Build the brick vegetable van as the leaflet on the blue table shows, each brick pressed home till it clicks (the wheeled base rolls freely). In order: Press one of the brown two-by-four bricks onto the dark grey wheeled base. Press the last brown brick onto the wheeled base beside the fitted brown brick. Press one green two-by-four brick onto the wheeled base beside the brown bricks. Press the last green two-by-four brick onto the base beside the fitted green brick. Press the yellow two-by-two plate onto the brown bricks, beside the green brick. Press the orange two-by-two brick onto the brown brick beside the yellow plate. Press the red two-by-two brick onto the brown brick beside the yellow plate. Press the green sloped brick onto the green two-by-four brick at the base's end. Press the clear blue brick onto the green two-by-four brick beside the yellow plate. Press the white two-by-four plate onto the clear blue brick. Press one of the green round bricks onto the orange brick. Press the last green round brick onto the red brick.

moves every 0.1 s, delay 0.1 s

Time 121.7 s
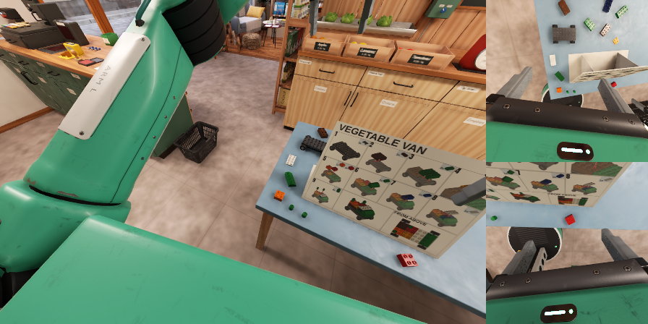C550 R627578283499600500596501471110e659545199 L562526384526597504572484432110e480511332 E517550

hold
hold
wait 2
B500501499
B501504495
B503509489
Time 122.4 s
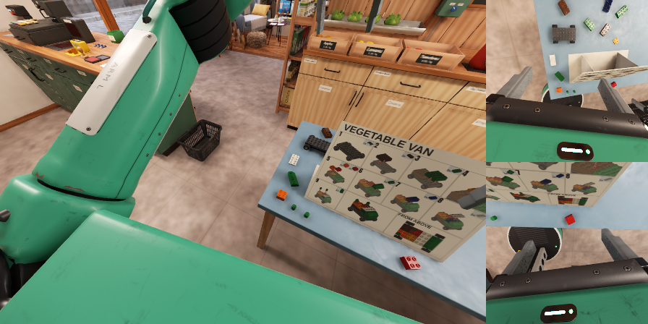C550 R627578281499600500595501470110e659545197 L565526383526597503571484431110e481511332 E517550

B505514483
B506519478
B507525472
B509530465
B511534460
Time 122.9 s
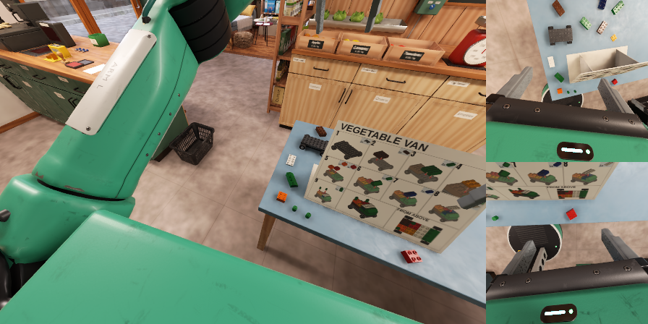C550 R627579281499600500595501470110e660545199 L564526383526597503571484431110e480511331 E517550

B513538455
B514542450
B516546444
B517550440
B519553436
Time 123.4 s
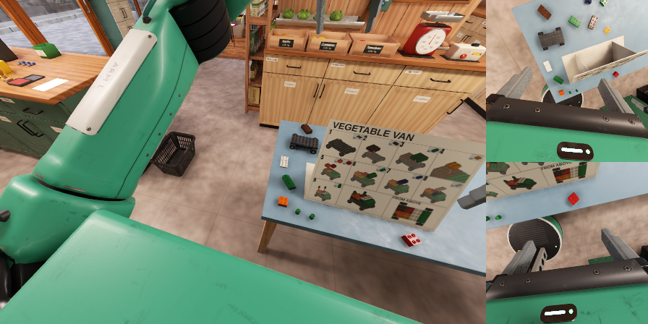C550 R627578281499600500595501470110e661545200 L564526383526597503571484431110e480511331 E517550

B520556432
B521560429
B522562426
B523564422
B524566420
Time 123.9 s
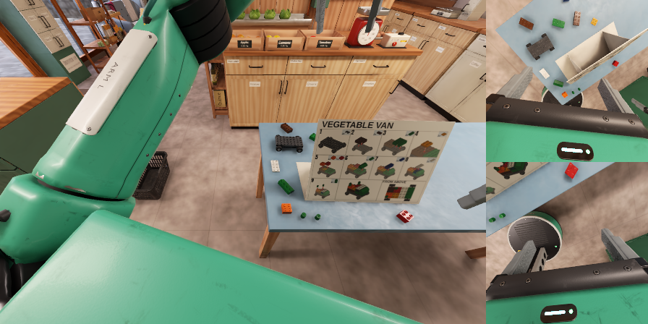C550 R627578281499600500595501470110e662545200 L564526383526597503571483431110e481511330 E517550

B525568418
B526569417
B526570416
B526571415
B526571414
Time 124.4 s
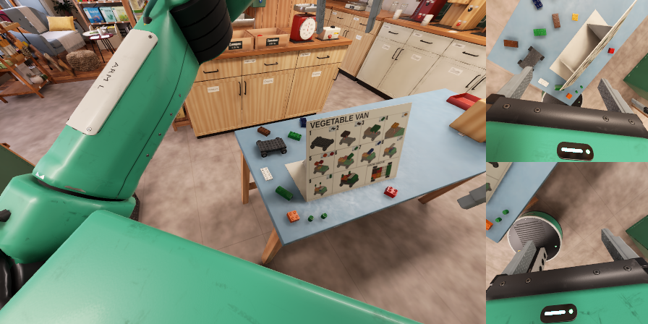C550 R628578281499600500595501470110e663545200 L565526383526597503571483431110e481511330 E517550

B526570415
B526570416
B525569416
B525568418
B524566420
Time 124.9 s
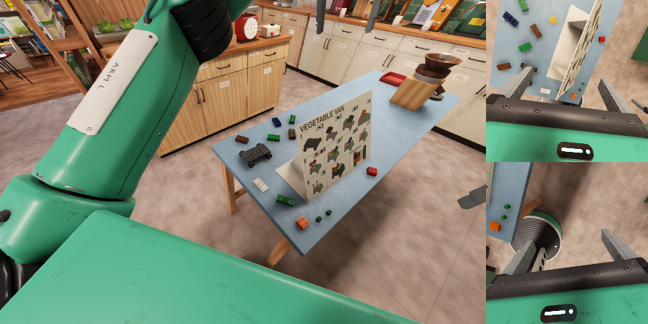C550 R628578281499600500595501470110e659545197 L565526383526597503571484431110e481511332 E517550

B523565422
B522562425
R499499499 B522560429
B521557432
B519554436
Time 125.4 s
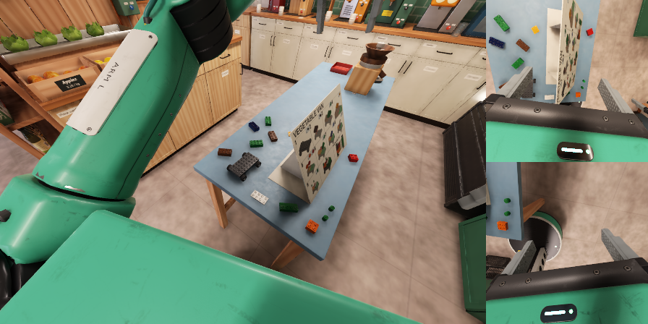C550 R628578281499600500595501470110e662545200 L565526383526597504571484431110e481511330 E517550

B517550440
B516546444
B514542449
B512538455
B511534460
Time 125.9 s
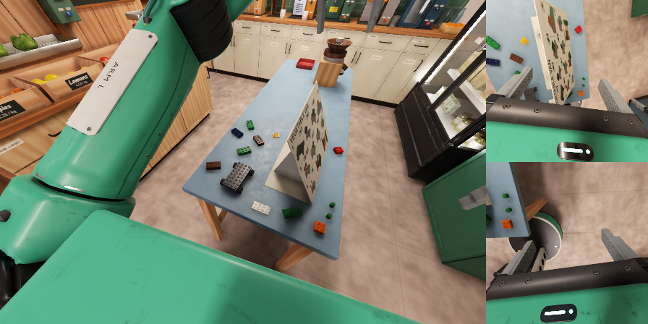C550 R628578281499600500595501470110e661545198 L565526383526597503571484431110e481511331 E517550

B510529465
B508525471
B506520477
B504514483
B503509489
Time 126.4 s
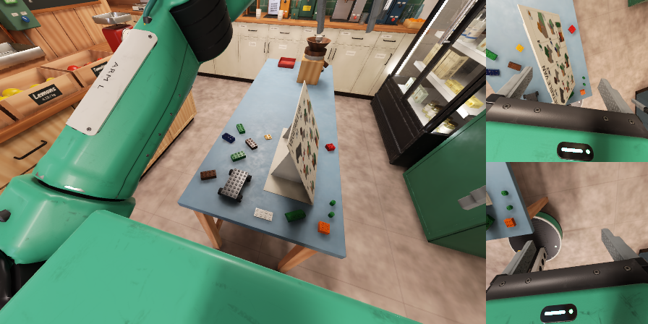C550 R628578281499600500595501470110e660545197 L565526383526597503571483431110e481511331 E517550

B501504494
hold
hold
hold
hold
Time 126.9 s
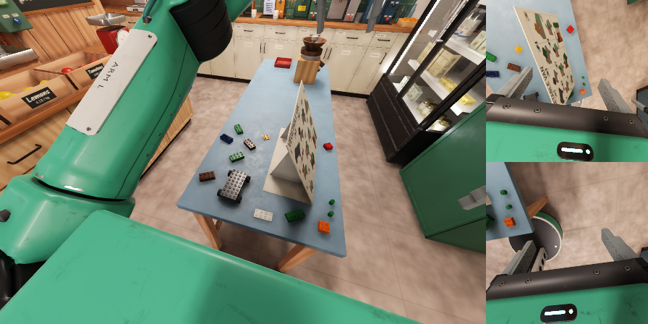C550 R628579281499600500595501470110e659545197 L565526383526597504571484431110e481511332 E517550

hold
hold
hold
L484499494500502501460
L469498489500504501460
L453500486500505501460
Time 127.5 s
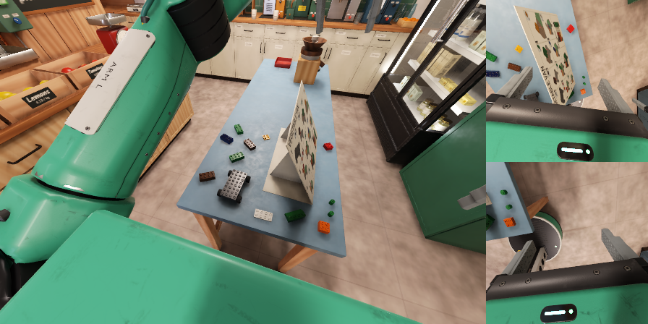C550 R627579281499600500595501470110e658545197 L563526382525597503570484430110e477511334 E517550

L446503483499505502500e441502517
L444508481499506503460e441504513
L446513480499506503468e444509511
L447518481499506503500e446514509
L448522482499506503500e448515506
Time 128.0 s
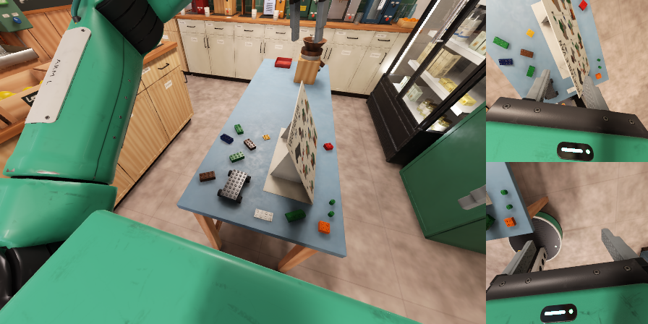C550 R628578281499600500595501470110e659545197 L537530373522598501564487424052e446513342 E517550

L449527483499506503500e450517503
L451530483499506503500
L454533484499506503500
L456536485500506503500
L458539486500506503500
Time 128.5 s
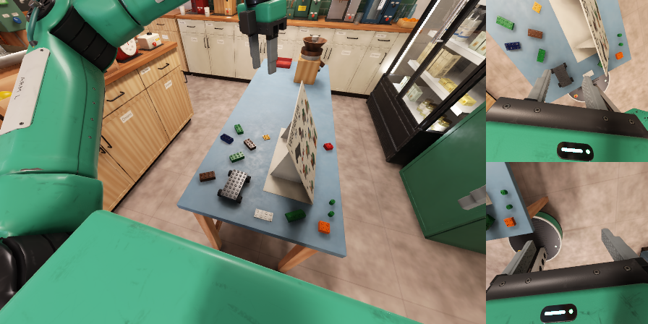C550 R628578281499600500595501470110e659545197 L512545365517599499556490418052e419522343 E517550

L460541487499506503500e462522493
L463543488499506503500e463521491
L465544488500506503500
L467545488500506503500
L468546489500506503500
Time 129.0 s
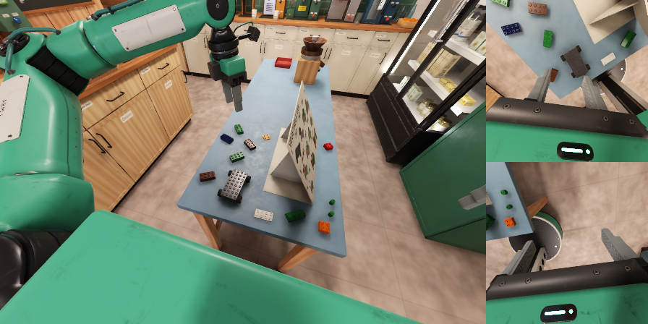C550 R628578281499600500595501470110e659545197 L493565359512599498547492412052e398534339 E517550

L470547490501506502500
L471548490501505502500e475521487
L472550490501505503500e478518487
L474550491501506503500
L476551492500506502500
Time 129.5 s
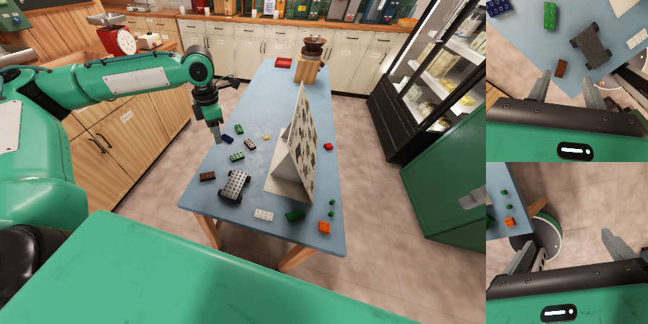C550 R628578281499600500595501470110e659545197 L476594353507600498537496407052e383547332 E517550

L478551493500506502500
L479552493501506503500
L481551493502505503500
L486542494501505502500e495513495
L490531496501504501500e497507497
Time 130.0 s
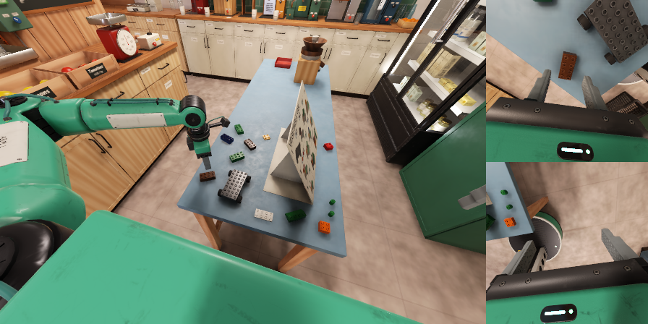C550 R628578281499600500595501470110e659545197 L465622349501600499527499404052e375558327 E517550

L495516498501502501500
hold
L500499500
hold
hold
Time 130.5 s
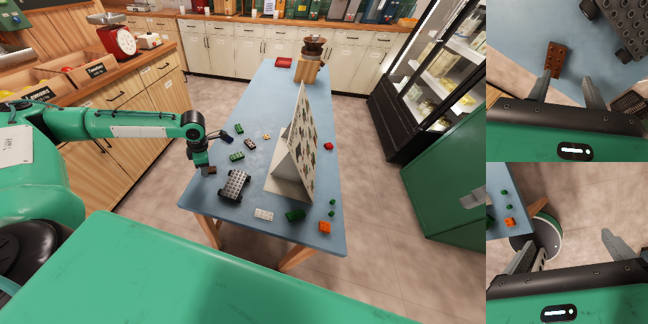C550 R628578281499600500595501470110e659545197 L462630348500600500524500403052e374559326 E517550

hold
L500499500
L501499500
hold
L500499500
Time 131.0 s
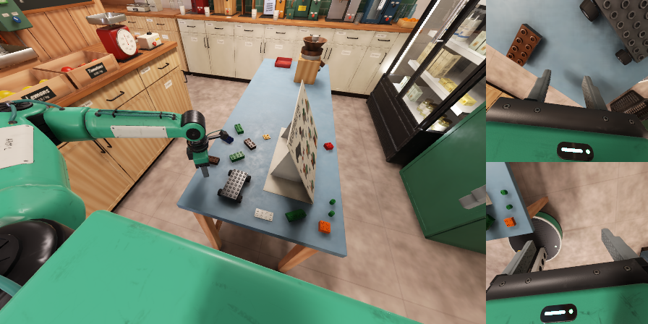C550 R628578281499600500595501470110e659545197 L463630348500600500524500403052e375559326 E517550

hold
hold
L500498507500506500500
L501497516500513500500
L502497524500517500500
L502497529500518500500
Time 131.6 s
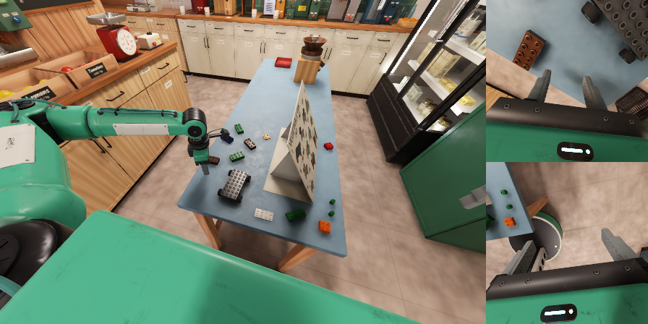C550 R628578281499600500595501470110e659545197 L463630352500600500515500401052e376559327 E517550

L503498531500519500500
L502499530500519500500
L502502524500517500500
L501503517500514500500
L500502509501508499500
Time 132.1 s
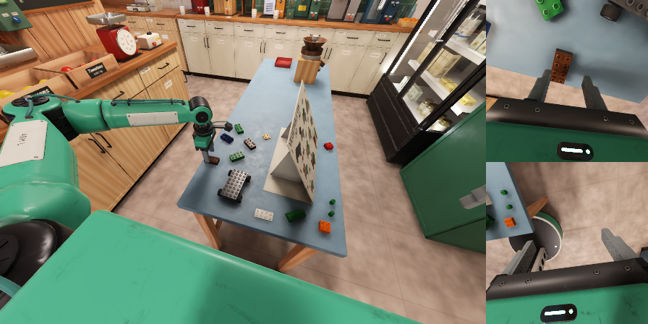C550 R628578281499600500595501470110e659545197 L464630368500600499481499402052e381559331 E517550

hold
L499499499
hold
L500502499
L500514499e505503503
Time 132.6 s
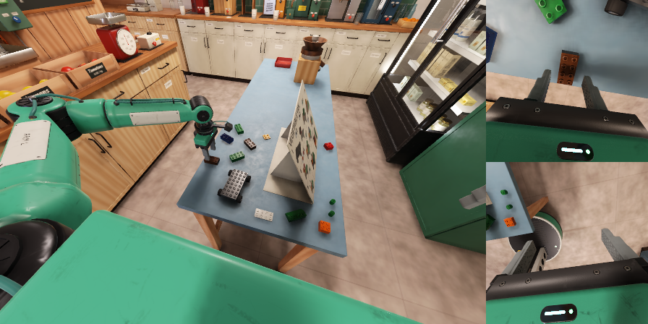C550 R628578281499600500595501470110e659545197 L465630370500600500474500403052e382560332 E517550

L499527498e505507503
L499525498
L499514499500500500500
L499504499
hold
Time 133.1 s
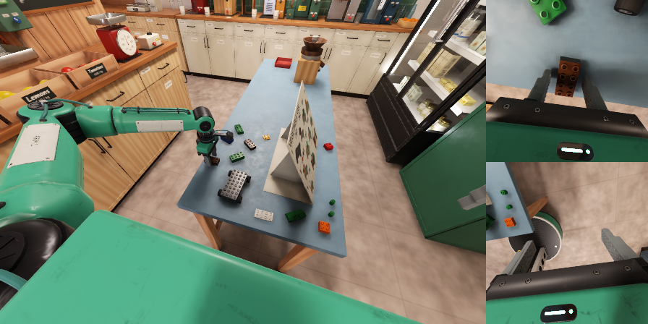C550 R628578281499600500595501470110e659545197 L465640370500600500474500403052e383563333 E517550

hold
L500499500500500500467
hold
hold
hold
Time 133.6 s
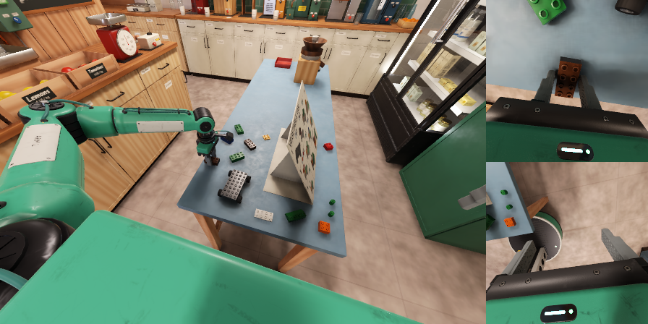C550 R628578281499600500595501470110e659545197 L464641370500600500474500403031e383563333 E517550

L499497499
L499487499
L500476498500499500500
L502475495500493500500
L504480491500486500500
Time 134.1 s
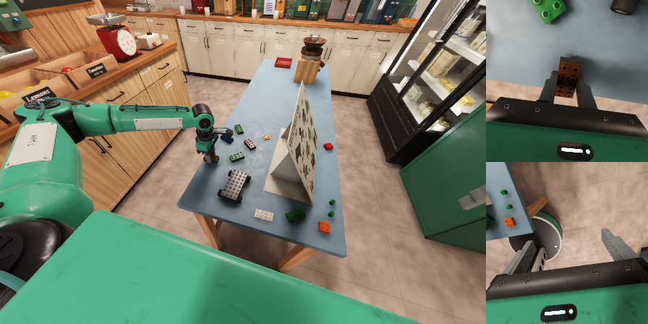C550 R628578281499600500595501470110e659545197 L465636370500600500474500403030e382562332 E517550

L506486486500482500500
L507491483500482500500
L509494481500482500500e504496503
L509495481500482500500
L509495481500482500500
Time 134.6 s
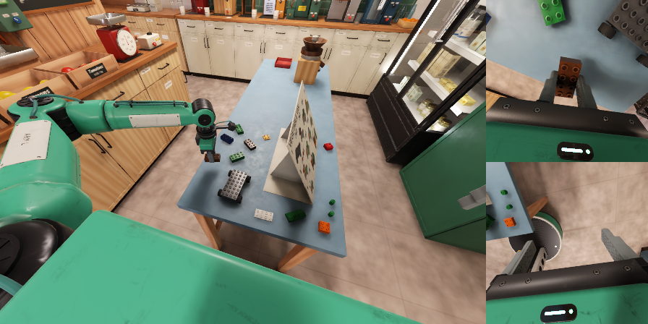C550 R628578281499600500595501470110e659545197 L468629362500600500505500400030e382560332 E517550

L509496480500482500500
L509497480500482500500
L509498481500482500500
L509498481500482500500
L509499480500482499500
